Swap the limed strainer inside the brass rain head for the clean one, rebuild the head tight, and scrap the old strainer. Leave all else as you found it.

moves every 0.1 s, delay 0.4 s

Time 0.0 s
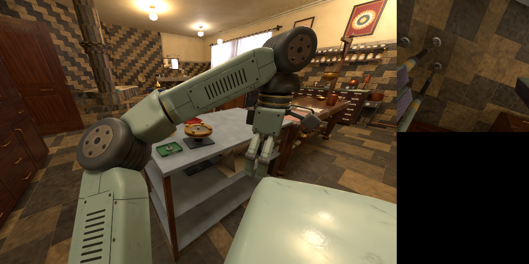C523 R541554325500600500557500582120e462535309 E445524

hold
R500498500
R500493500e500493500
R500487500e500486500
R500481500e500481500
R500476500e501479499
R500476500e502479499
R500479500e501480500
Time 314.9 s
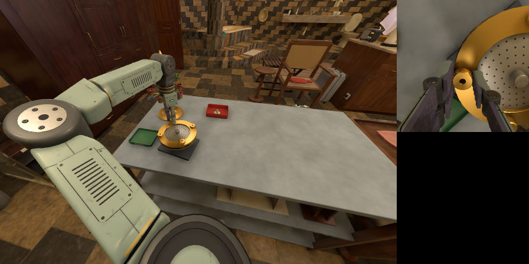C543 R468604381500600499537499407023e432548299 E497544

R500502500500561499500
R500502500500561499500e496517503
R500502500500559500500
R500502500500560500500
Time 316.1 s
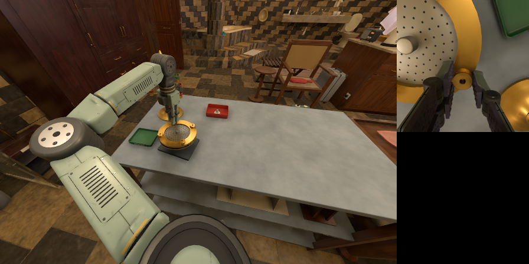C543 R468604382499600500427499568023e429560302 E497544

R500502500499559500500
R500502500500560500500e499506501
R500501500500559500500e500495498
R499501500499560500500
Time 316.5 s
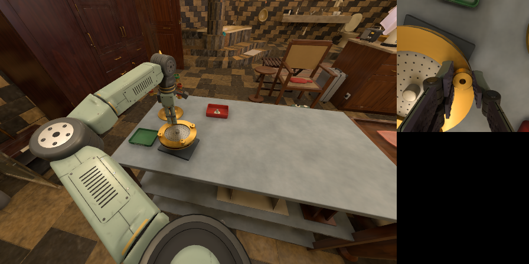C543 R468604382500600501507499600023e429560302 E497544

R499501500500559500500
R500501501500559500500
R500501501500554500500
R500501501500534500500
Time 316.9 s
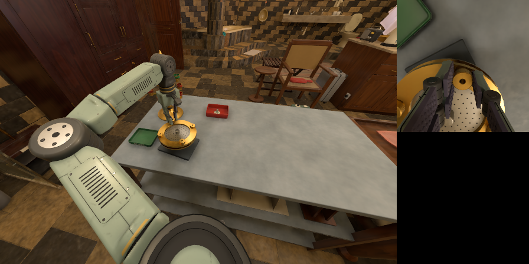C543 R468604381500600501583499556023e429561302 E497544

hold
hold
hold
R500501501500500500510
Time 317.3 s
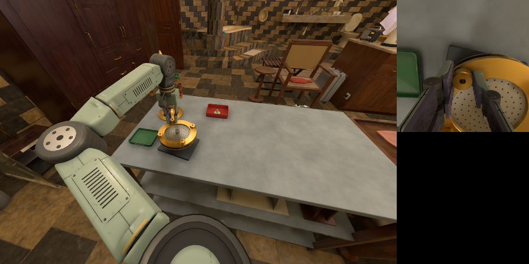C543 R468604381501600500598499478023e429564303 E497544

hold
hold
hold
hold
hold
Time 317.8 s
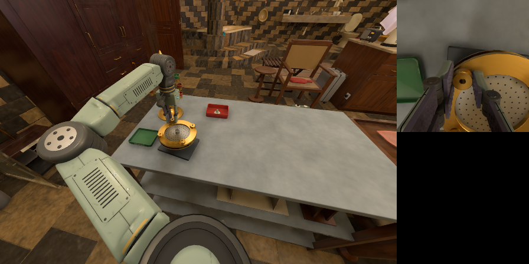C543 R468604381501600500596499473023e429564303 E497544

R500500500500486500500
R500500500500463500500
R499499500500447501500
R500499500500441500500
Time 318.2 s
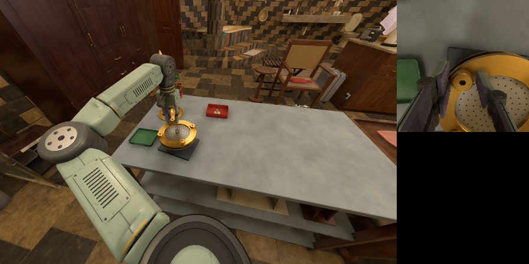C543 R468604382501600500596499473033e429564303 E497544

R500499500501441500500
R499500499500442500500
R500500500500441500500
R501500500500441500500e503486497
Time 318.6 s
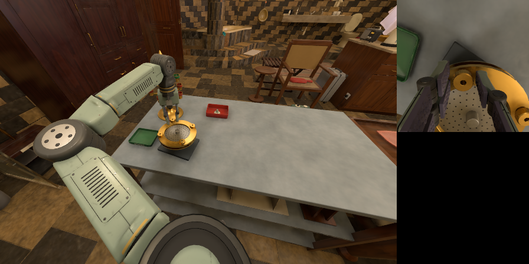C543 R468604382500600500595500533033e429562302 E497544

R500500500500440500500
R500499500500440500500
R500500500500442500500
R500501500500441500500
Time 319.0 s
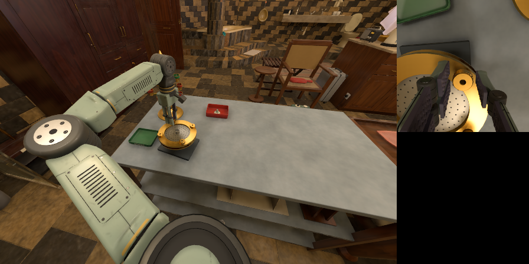C543 R468604382500600500535500594033e429558301 E497544

R500500500501440500500e501494498
R500500500500440500500e500500500
R500500500500442500500
R500500500500441500500e500499500
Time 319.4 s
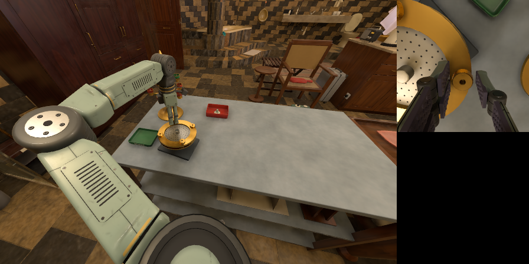C543 R468604381500600500448500586033e431552300 E497544

R500499500500441500500e499502500
R500500500500441500500
R500500500500440500500e500501500
R500500500500441500500
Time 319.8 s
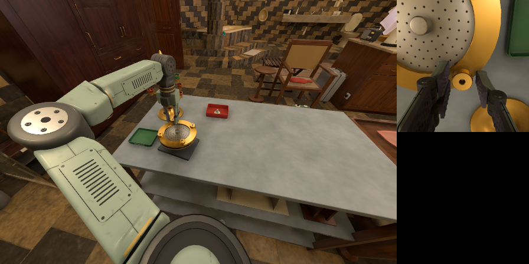C543 R468604381500600500401500512033e432549299 E497544

R500501500500442500500e499502500
R500499500500440501500e499503501
R500500500500454500467
R500500500500479500500
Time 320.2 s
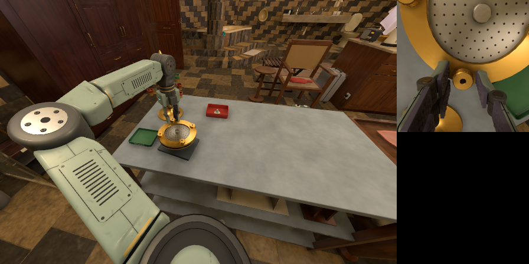C543 R468604382500600500428500430033e431549299 E497544

R500500500500494500500
hold
hold
hold
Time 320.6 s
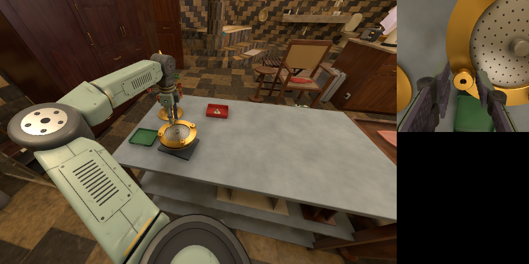C543 R468604381500600500494500400031e431550299 E497544

hold
hold
R501500501500514500500
R501500501500538500500
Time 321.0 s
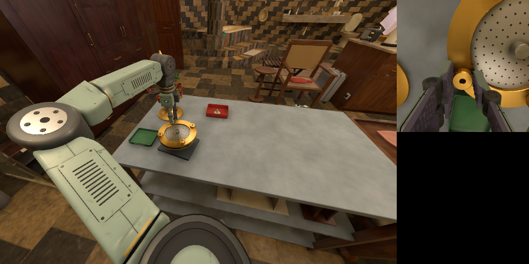C543 R468604381500600500496500400023e432549299 E497544

R501500501500554500500
R500500500500558500500
R500500500500559500500
R501500500500559500500
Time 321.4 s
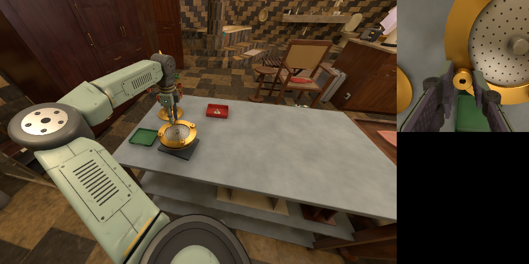C543 R468604381500600500480500402023e431550299 E497544

R501500500500560500500
R500500500500560500500
R500500500500560500500
R500500500499560500500
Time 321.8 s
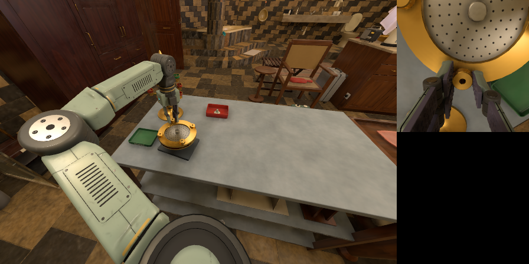C543 R468604381500600500412500452023e430555300 E497544

R500500500499559500500e500504502
R500500500500559500500e500498499
R500500500500559500500
R500500500500559500500
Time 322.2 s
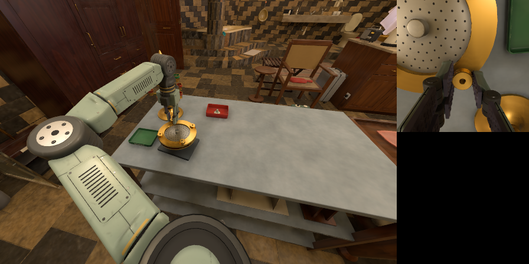C543 R468604382499600500408499540023e429559302 E497544

R500500500500560500500e500499500
R499500500500560500500e500494498
R499499500500558500500
R499499500500559500500
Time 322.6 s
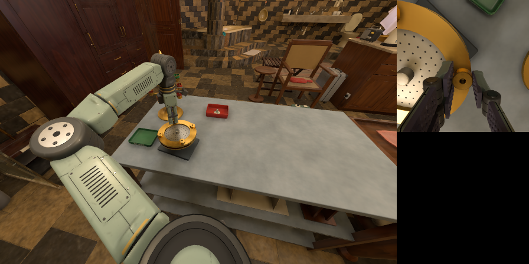C543 R468604382500600500473500596023e429560302 E497544

R500499501500559500500e501500501
R499499501500560500500e502493500
R499499501500559500500
R499499501500559500500
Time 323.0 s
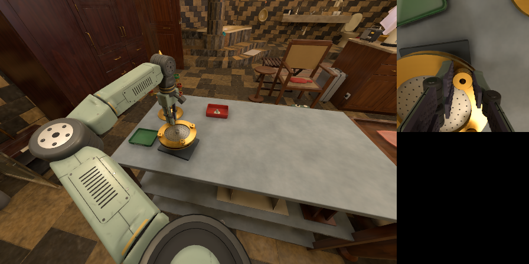C543 R468604381500600501559499581023e429561302 E497544

R500499501500546500500
R500499501501521500500
R500499501501505500500
hold
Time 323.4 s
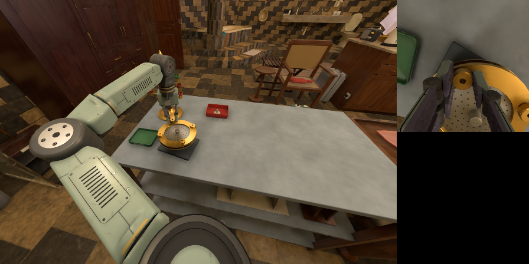C543 R468604381501600500600499503023e429561302 E497544

hold
R500499501500500500510
hold
hold
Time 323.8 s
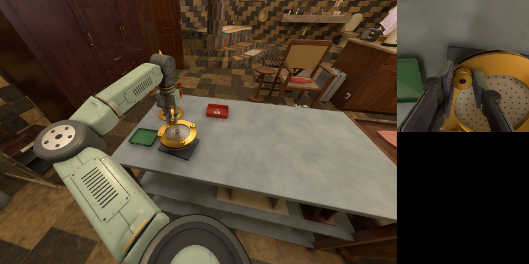C543 R468604381500600500596499473023e429562302 E497544

hold
R500500500501486500500
R500500500500462500500
R500501500500446500500
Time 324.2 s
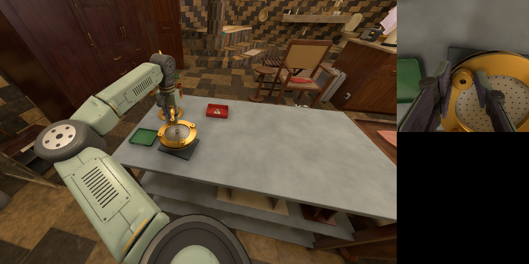C543 R468604381500600500596499473033e429562303 E497544

R500501500500442500500
R500501500500441500500
R500499500500441500500
R500500500500440500500
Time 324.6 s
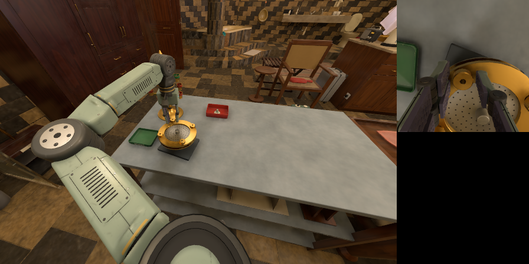C543 R468604382501600500599499510033e429561302 E497544

R500500500500441500500
R500500500500441500500
R500500500500442500500
R500500500500441500500
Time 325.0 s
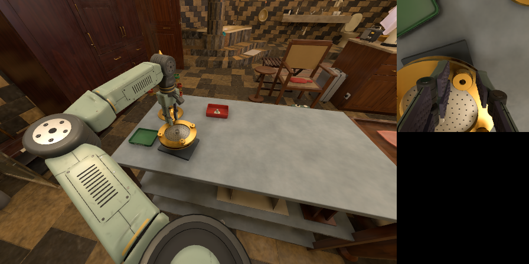C543 R468604382500600500554500584033e429557301 E497544

R500500500500440500500e502493498
R500500500500440500500e500498499
R500500500500441500500
R500500500500441500500e500500500
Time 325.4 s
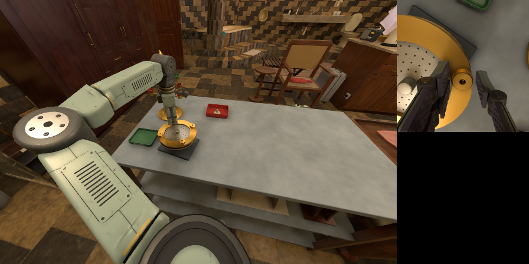C543 R468604382500600500469500595033e431552300 E497544

R500499500500440500500e500502501
R500500500500441500500
R500500500500442500500e500501501
R500500500500441500500
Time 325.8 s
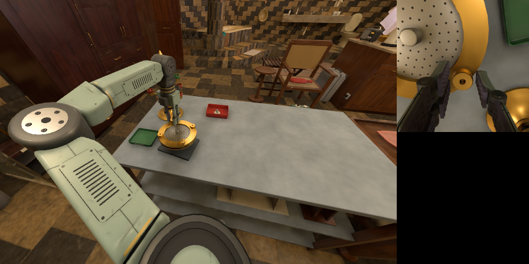C543 R468604382500600500406500534033e432550299 E497544

R500501500500441500500e499502500
R500499500500441501500e499503500
R500500500500441500500
R500500500500454500467e500498499
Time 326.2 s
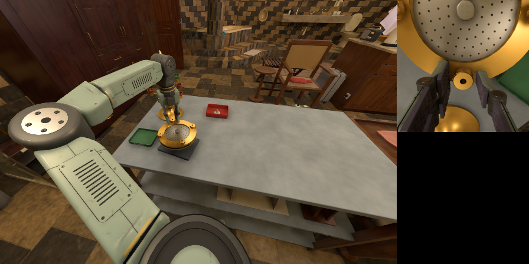C543 R468604382500600500414500448033e431550300 E497544

R500500500500479500500
hold
R500500500
R500500501500500500500
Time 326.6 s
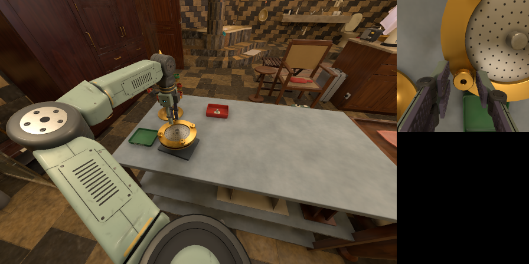C543 R468604382500600500485500401033e432549299 E497544

hold
hold
hold
R500500501500514500500
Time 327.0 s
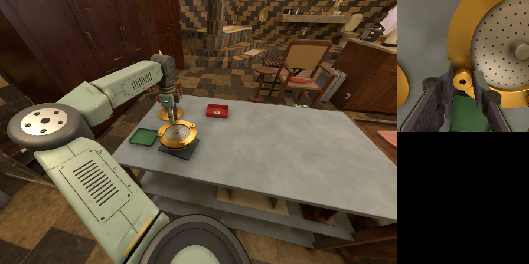C543 R468604381500600500495500400023e431550299 E497544

R500500501500538500500
R500500501500553500500
R500499501500560500500
R500499501500561500500
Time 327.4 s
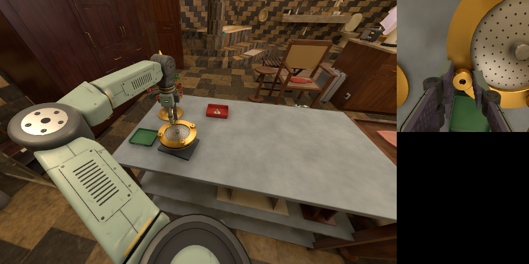C543 R468604381500600499493499400022e431550299 E497544

R500499500500559500500
R500499500500560500500
R500499500500559500500
R500499500500559500500
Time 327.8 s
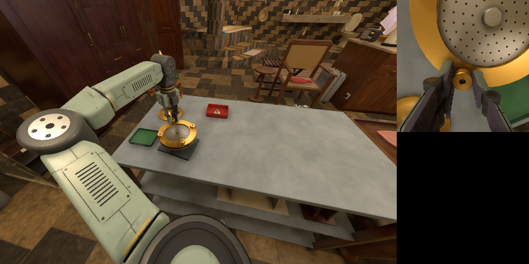C543 R468604381500600499424499434022e430554300 E497544

R500499500500560500500
R500499500500559500500e500504502
R500499500500559500500e500498499
R500499500500559500500
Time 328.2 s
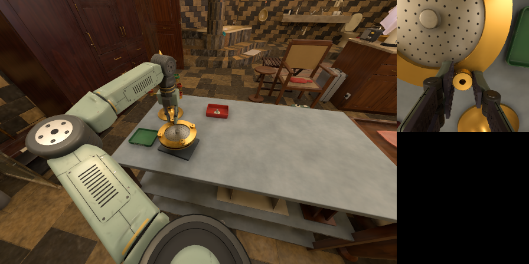C543 R468605381499600500402499518022e429558301 E497544

R500499500499559500500
R500499500499559500500e500501500
R500499500500560500500e501494499
R500499500500560500500
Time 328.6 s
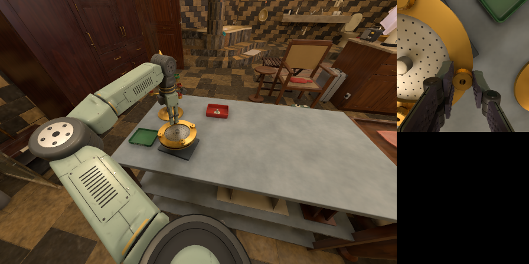C543 R468604381499600501453499588022e429560302 E497544

R500499500499558500500
R500499500499558500500e501499501
R500499500500560500500e501493499
R499499500500560500500
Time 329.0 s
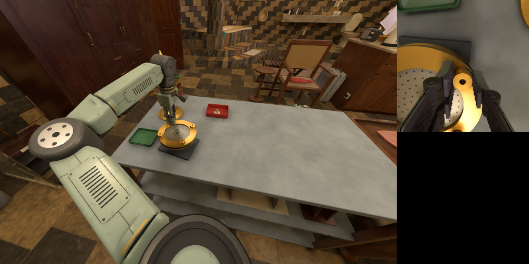C543 R468604381500600501541499591022e429560302 E497544

R499499500500559500500
R500499501500546500500
R500499501500522500500
hold
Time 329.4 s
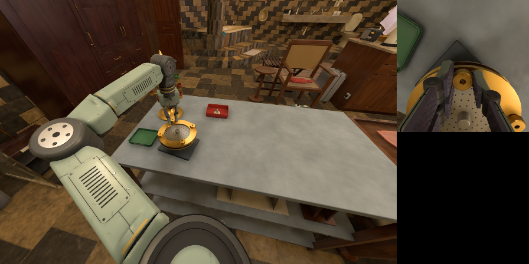C543 R468605381500600500596500526022e429560302 E497544

hold
R500499501500500500510
hold
hold
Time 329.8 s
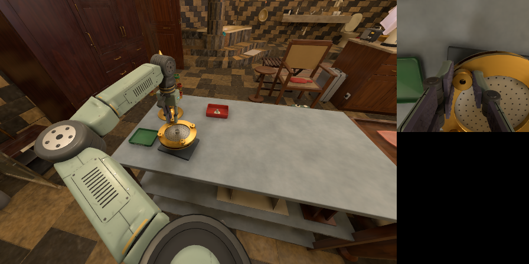C543 R468605381500600500596500474022e429563302 E497544

hold
R500500499500496500500
R500500499500475500500
R500500500500452500500
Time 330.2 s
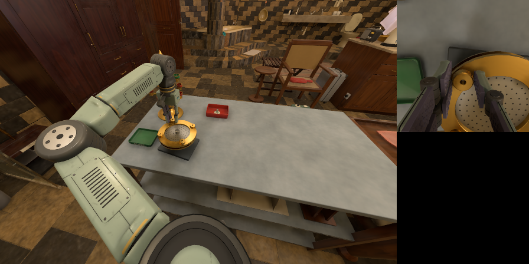C543 R468604382500600500596500473031e429563303 E497544

R500500500500443500500
R499501500500442500500
R500501500500441500500
R500500500500441500500
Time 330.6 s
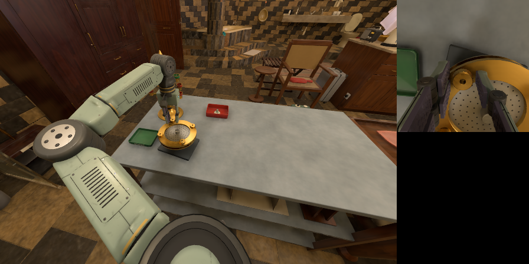C543 R468604381500600500600500500033e429562302 E497544

R500500500500442500500
R500499500500441500500
R500500500500440500500
R500500500500442500500e504484496
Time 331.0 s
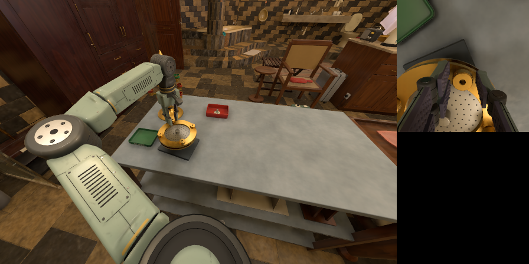C543 R468605381500600500563500578033e429558301 E497544

R500500500500442500500
R500499500500441501500e501497499
R500500500500440500500
R500501500500441500500e500499499
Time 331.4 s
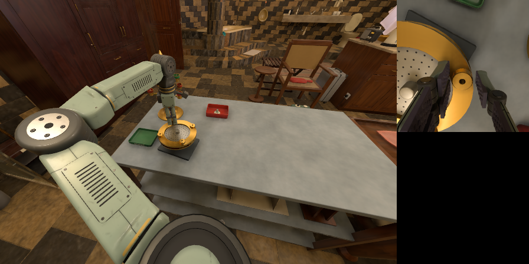C543 R468605382500600500479500598033e430553300 E497544

R500499500500441500500e499503501
R500500500500441500500
R500500500500442500500e500501500
R500499500500441501500e499502499
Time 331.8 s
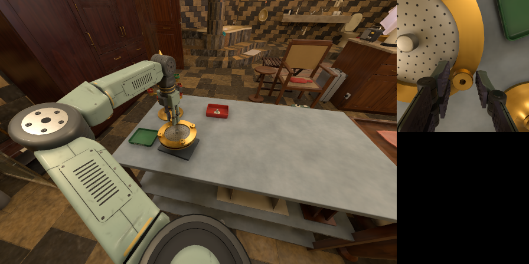C543 R468605381500600500410500544033e432550299 E497544

R500500500500441500500
R500500500500441500500e499502500
R500500500500441500500
R500501500500444500467e500500500
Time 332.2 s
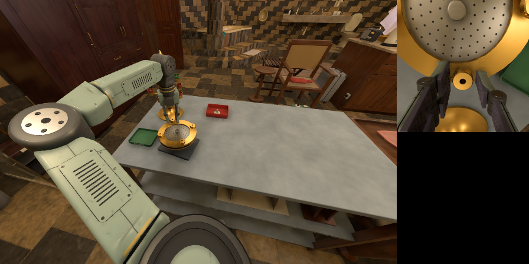C543 R468604381500600500409500458033e431550299 E497544

R500500500500465500500
R500500500500489500500
hold
hold
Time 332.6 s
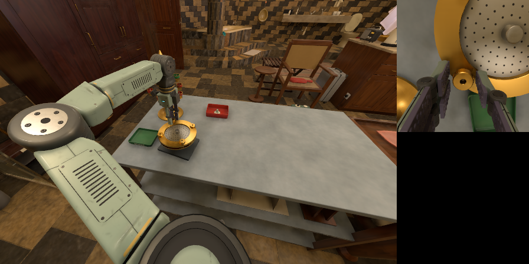C543 R468604381500600500476500403033e431550299 E497544

R500500500500500500500
hold
hold
R500500501500504500500
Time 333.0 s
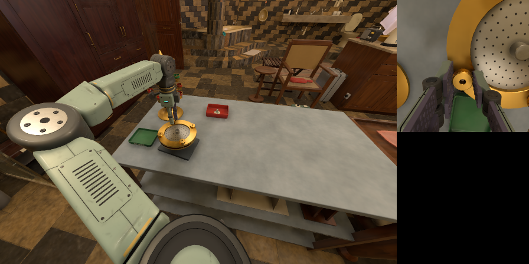C543 R468604381500600500495500400023e431550299 E497544

R500500501500525500500
R500500501500547500500
R500500500500557500500
R500499500500560500500
